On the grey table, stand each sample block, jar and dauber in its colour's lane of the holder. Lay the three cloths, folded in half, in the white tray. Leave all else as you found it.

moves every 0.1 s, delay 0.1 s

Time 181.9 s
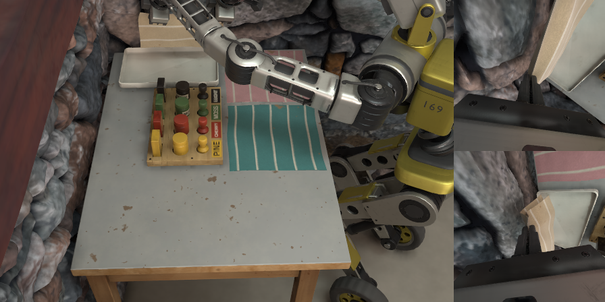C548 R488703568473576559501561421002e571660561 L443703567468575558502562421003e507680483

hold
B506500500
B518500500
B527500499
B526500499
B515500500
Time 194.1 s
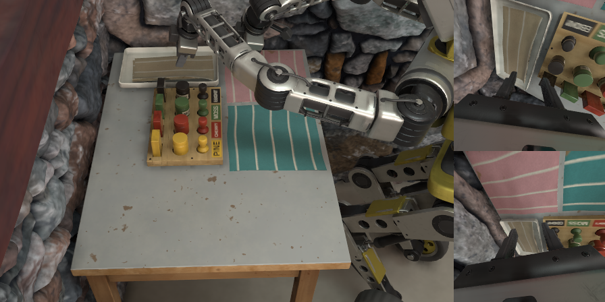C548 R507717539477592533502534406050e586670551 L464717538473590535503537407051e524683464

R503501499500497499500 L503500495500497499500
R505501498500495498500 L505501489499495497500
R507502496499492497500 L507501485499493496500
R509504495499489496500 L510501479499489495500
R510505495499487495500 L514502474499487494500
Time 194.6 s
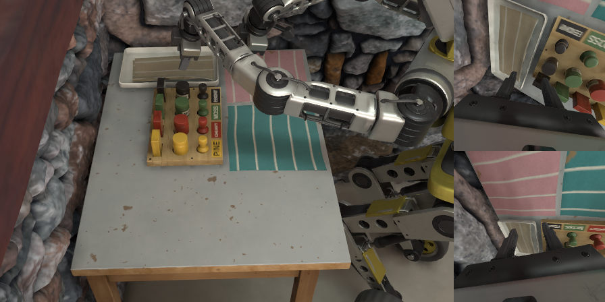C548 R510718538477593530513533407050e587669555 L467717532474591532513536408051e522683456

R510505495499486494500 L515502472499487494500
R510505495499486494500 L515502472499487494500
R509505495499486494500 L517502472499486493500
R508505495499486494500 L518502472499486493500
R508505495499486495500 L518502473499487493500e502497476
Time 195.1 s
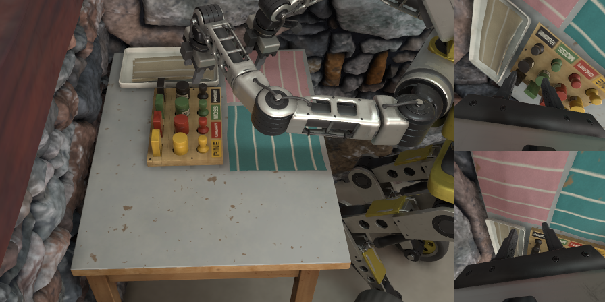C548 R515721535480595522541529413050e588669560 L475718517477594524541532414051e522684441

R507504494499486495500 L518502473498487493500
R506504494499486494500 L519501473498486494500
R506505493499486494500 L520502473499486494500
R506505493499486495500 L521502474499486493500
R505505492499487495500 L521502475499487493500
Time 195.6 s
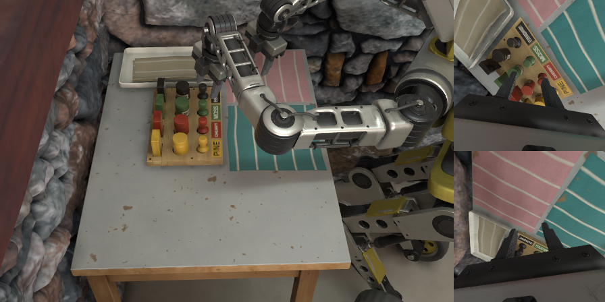C548 R519723531485598516565522427050e588671561 L486719502483597516565524428051e524684428

R505505491499487494500 L521502476499487493500
R505504490499486494500 L521503476498486493500
R504505491499486495500 L521505477498486494500
R505507491499486495500 L522507479498487494500
R506511490498486496500 L524512480498486495500e509502479
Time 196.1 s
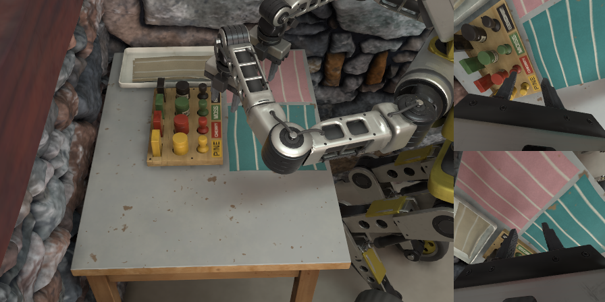C548 R522726527492599511584513447050e587674559 L498721489491599511584513447051e527686417

R506514491498486497500 L526517481498486496500
R506516492498485497500 L527520482498486497500
R506517491498485497500 L527522482498485497500
R506517490498486498500 L527522483498485497500
R506517490498486498500 L528522484498486497500
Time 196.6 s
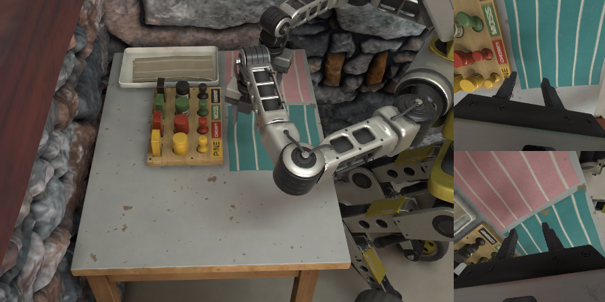C548 R525734521495600505596506472050e586679561 L512731478495600505596506473051e533689405

R505517489498485497500 L528521485498486497500
R505517488498485497500 L528521485498486497500
R504514490498488498500 L524518487498488497500
R504511492498491498500 L518514491498490498500
R503508494499494499500 L512509495499493498500
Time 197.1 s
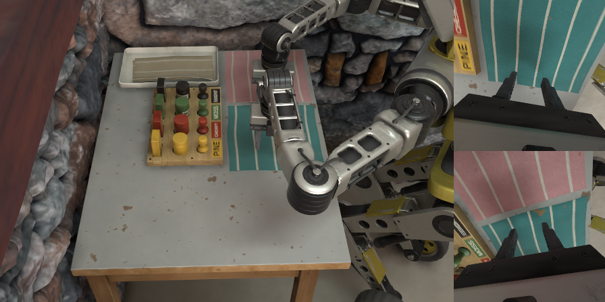C548 R528743516499600501600501498050e585684559 L526742470499600501600501497051e538692399

R501505497500496500500 L507505497
R500502499500498500500 L503503498500499499500
hold
L500500500
hold
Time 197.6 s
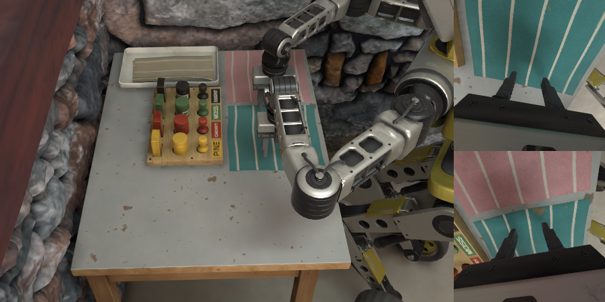C548 R528745514500600500600500503050e585685559 L529745469500600500600500502051e539692398

hold
hold
hold
L499500501
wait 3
R499501501 L500501500
R499503501 L500503500
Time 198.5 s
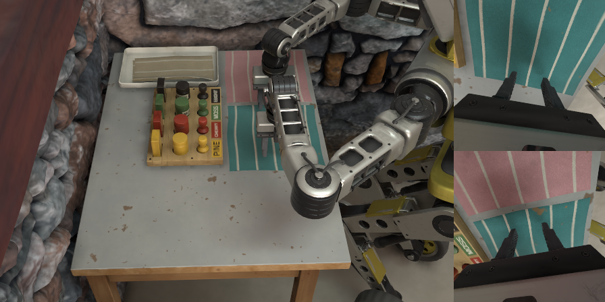C548 R528745514500600500600500503050e585685559 L529745469500600500600500502051e539692398

R500506500 L500506501
R500508500 L500508501
R500509501 L499509501
R500509501 L499509500
R500507501 L500507500
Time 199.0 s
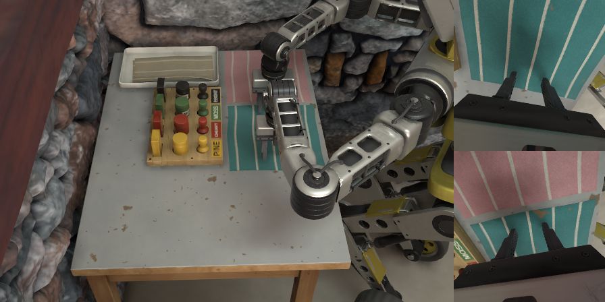C548 R528749515500600500600500503050e585687559 L529749470501600500600499502051e538693398

R500504501 L500504500
hold
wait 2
R500501500 L500501500
L500502500
R500502500 L500503500
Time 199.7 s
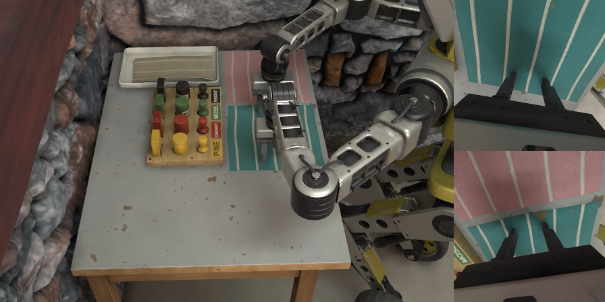C548 R528750515500600500600500503050e585688559 L529750470500600500600500502051e538694398

L500503500
R500502500 L500504500
R500503500
R500503500500500500497 L500503500500500500496
hold
R499504500500500500497
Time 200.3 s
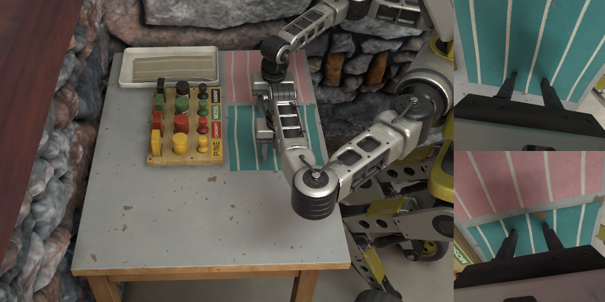C548 R528750515500600500600500503048e585688559 L529751470500600500600500502048e538694398

R499503500
R499503500500500500496 L500503500500500500494
hold
R500503500500500500497
hold
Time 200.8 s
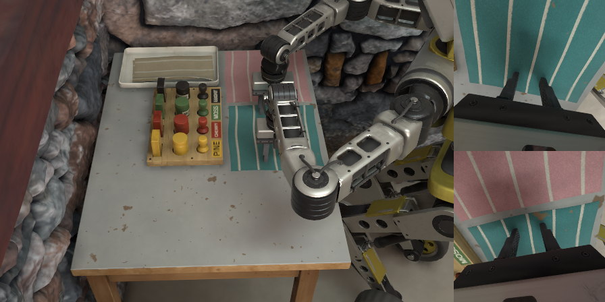C548 R528750515500600500600500503041e584688559 L529751470500600500600500502042e538694398

R500503500500500500496 L500503500500500500494
hold
hold
hold
R499503500499500500494 L499503500500500500494
hold
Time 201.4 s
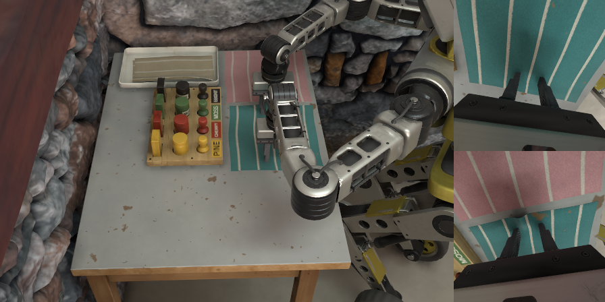C548 R528750515500600500600500503033e585688559 L529751470500600500600500502032e538694398

R499503500500500500497
hold
R500503500500500500496 L499504500500500500494
hold
R499503500500500500497
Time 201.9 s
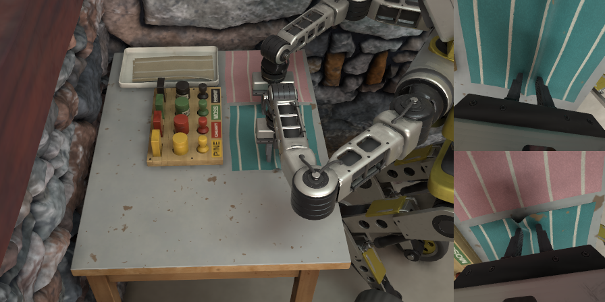C548 R528750515500600500600500503027e585688559 L529751470500600500600500502027e538694398

L500503500
R499503500500500500496 L500503500500500500494
hold
hold
hold
R500503500500500500494 L499504500500500500494
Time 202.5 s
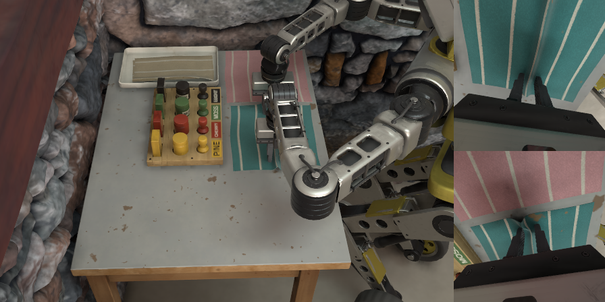C548 R528750515500600500600500503022e584688559 L529751470500600500600500502022e538694398

hold
hold
L499503500
R500503500500500500494 L499503500500500500494
hold
R499503500
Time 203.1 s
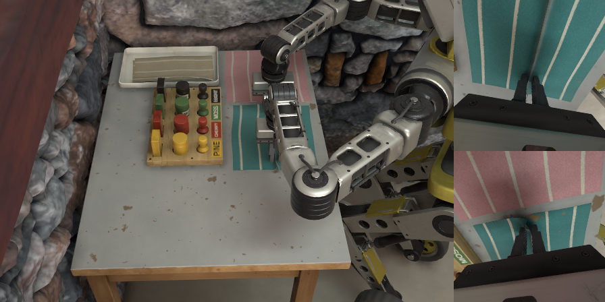C548 R528750515500600500600500502011e585688559 L529751470500600500600500502012e538694398

hold
R499503500500500500497 L499504500500500500496
R499503500500500500497
R499503500499500500497
hold
R500504500 L500503500
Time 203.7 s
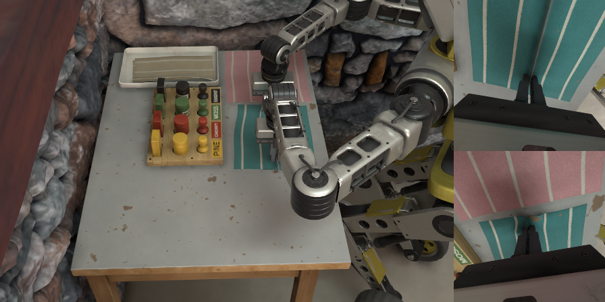C548 R528750515500600500600500503003e585688559 L529751470500600500600500502006e538694398

hold
L499504500500500500495
hold
R500503500
L500503500
R500504500
L500504500
hold
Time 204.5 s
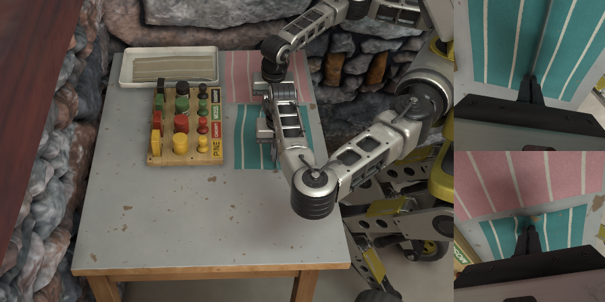C548 R528750515499600500600501503003e585688560 L529751470500600500600500502003e538694399

hold
hold
hold
hold
R500503500 L500503500
hold
R500504500 L500504500
hold
hold
hold
hold
hold
L500503500
R500503500
L500504500
R500504500
hold
hold
hold
hold
hold
L500503500
hold
R500503500 L500504500
hold
hold
R500504500
hold
L500503500
hold
L500504500
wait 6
R500503500 L500503500
hold
R500504500 L500504500
hold
hold
hold
hold
L500503500
hold
hold
R500501500 L500501500
R500498500 L500498500
R500492500 L500491499
R500485500 L500485499
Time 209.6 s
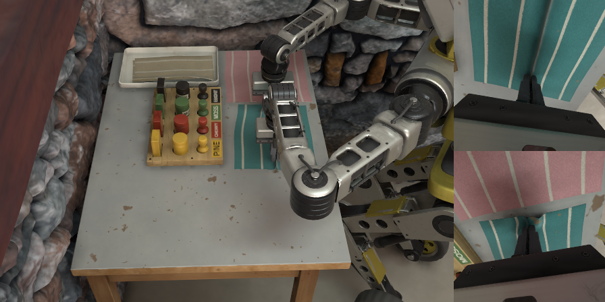C548 R528750515500600500600500503003e585687560 L529750470500600500600500502003e538694398

R500478500 L500479500
R500474501 L500474500
R500469501 L500469500
R500466500 L500466500
R500465500 L500465500
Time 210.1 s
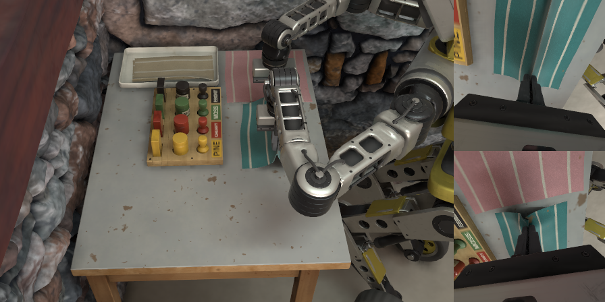C548 R528735515500600499600500502003e586679559 L529735470500600500600500502003e538690399

R500466500 L499466500
R499468502501502500500 L497468502500501500500
R498471504502504500500 L493471504501503501500
R497477507502507501500 L487478507501507502500
R497483510503510503500 L481483511502511503500
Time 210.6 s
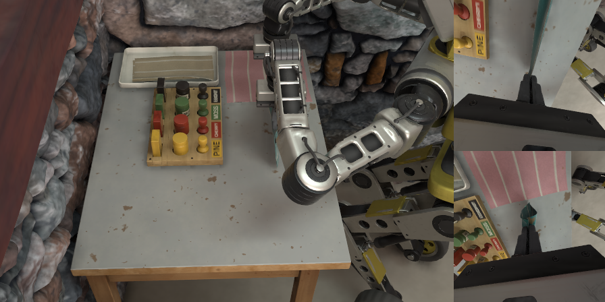C548 R528718516499600501600501498003e587671557 L527718471499600501600501498003e534687404

R496487512503513503500 L476487514503513504500e493493512
R496488513504514503500 L475488515504513504500e494493511
R495488513504514504500 L474489516504514505500
R496489512504514504500 L474489517503514505500
R496489511504514503500 L474488518503514505500
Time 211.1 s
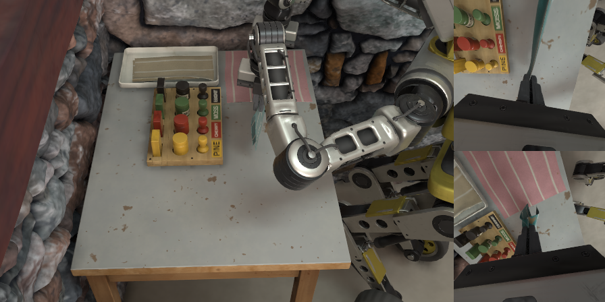C548 R525710523494599508596508474003e589666557 L513710479493599508596509474003e530684411

R495489510504514503500 L475489518504514505500
R495488509504514503500 L475489519504514504500
R495488510504514504500 L475489519503513504500
R494490510504514504500 L476490520503513505500
R494492511504513504500 L477491522504513506500
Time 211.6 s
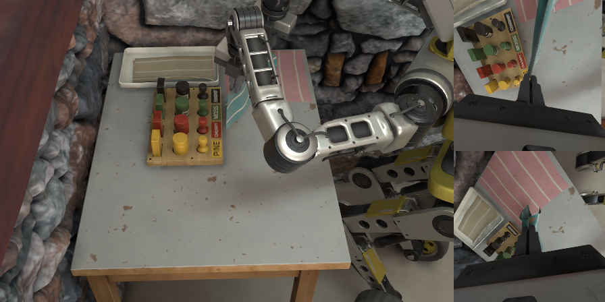C548 R523704528491598518585517450003e589662553 L499704490489598517585518450002e526682421

R494495512503512505500 L477495524504513507500e495495517
R494498514503512507500 L478498527503512508500
R494500516504512508500 L479500529503511508500
R495501516504512507500 L479501530503511508500
R494502514504512507500 L479502531503511508500
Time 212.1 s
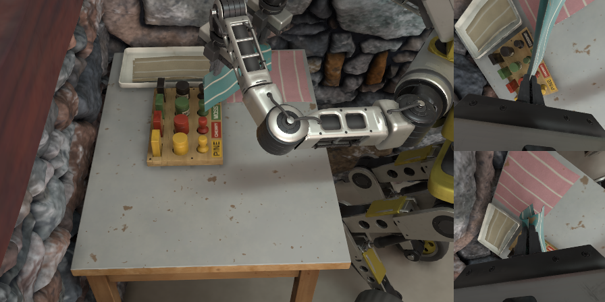C548 R519702536485595527568530433003e590661555 L487702504482595526568531434002e523681432

R494502514504511507500 L480502531503511509500
R494501514504511508500 L481501532503512509500
R493501513503512508500 L481501533503512508500
R492501512503512507500 L481502533504511508500
R492502512504512507500 L481502533504511508500e500499523
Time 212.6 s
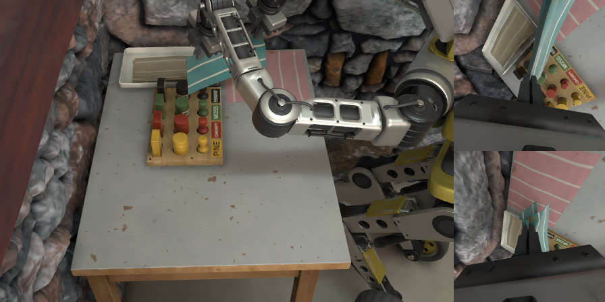C548 R516703543479590537546543422003e591661556 L476703522475590536546544423003e522682445

R492502512504511508500 L482501534503511509500
R491501512504511508500 L483500534503511509500
R490501512504512507500 L483501534504511508500
R489501511504512507500 L484501533504511508500
R490501511503510507500 L486501530503510508500
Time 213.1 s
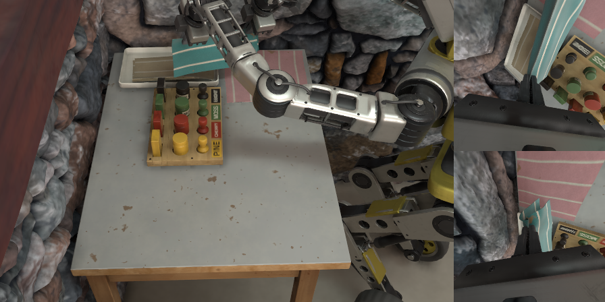C548 R511704550476584549521554418003e589663552 L467704541471583547521554418003e523682461

R491501510503509506500 L488500527503509507500
R492501508502508505500 L491500522502507506500
R494501506502506504500 L493501516502505505500
R496500505502504503500 L495500511501504503500
R498500502501502502500 L497500507
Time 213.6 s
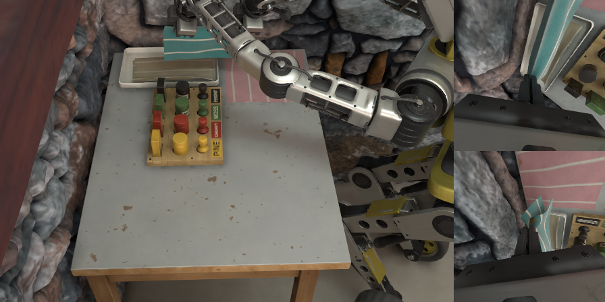C548 R506704555476579556503558419003e587666548 L462705553470578555504558419003e527681474

R499500501 L499499503501501501500
R500500501
L499501499
hold
hold
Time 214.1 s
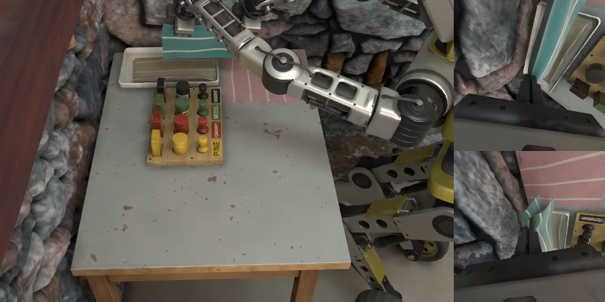C548 R506704555476579557502559419003e587666548 L461704554470577556502559419003e528681475

B506500500
B520500500
B535500500
B547500500
B551500501
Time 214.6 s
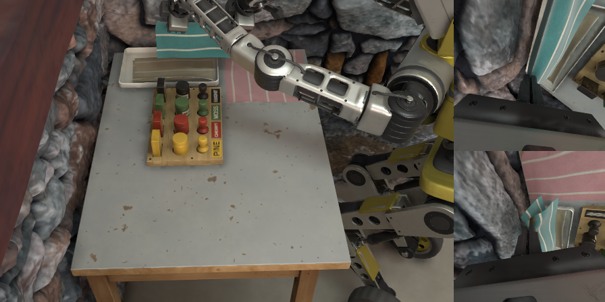C548 R497704561476579557502559419003e576666556 L452704560470577556502559419003e516681482

B549500501
B541500500
B528500500
hold
hold
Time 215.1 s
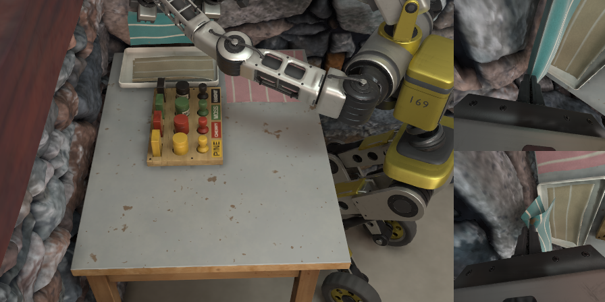C548 R478705573476579556502559419003e560666566 L433705572470578556502559419003e501681493

hold
hold
hold
hold
hold
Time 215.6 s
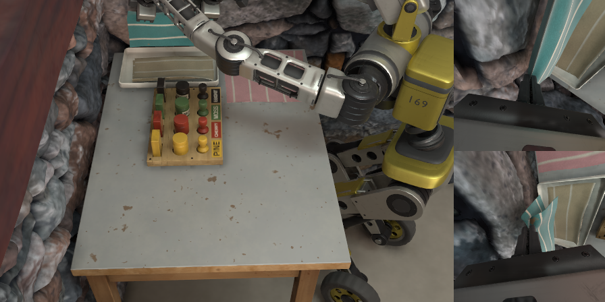C548 R479704572476579557502559419003e560666565 L434704571470577556502559419003e501681492

hold
L500500500
hold
hold
hold
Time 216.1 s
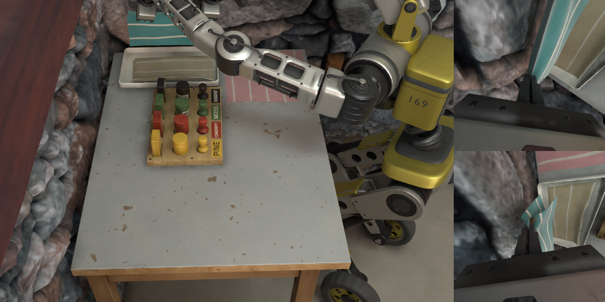C548 R479704572476579557502559419003e560666566 L434704571470577556502559419003e501681492

hold
hold
hold
hold
hold
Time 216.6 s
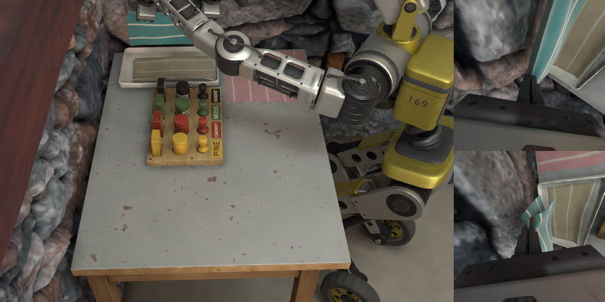C548 R479704572476579557502559419003e560666566 L434705571470577556502559419003e501681492

hold
hold
hold
hold
hold
hold
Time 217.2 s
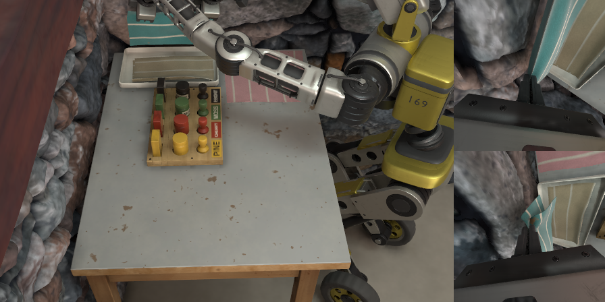C548 R479704572476579557502559419003e560666566 L434705571470577556502559419003e501681492

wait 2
R500501500 L500501501
R500503501501500500500 L499503501501500500500
R499505503502500500500 L499505502502500500500
R499507504502500500500 L499507503502500501500
R499510504503499501500 L499510505503500501500
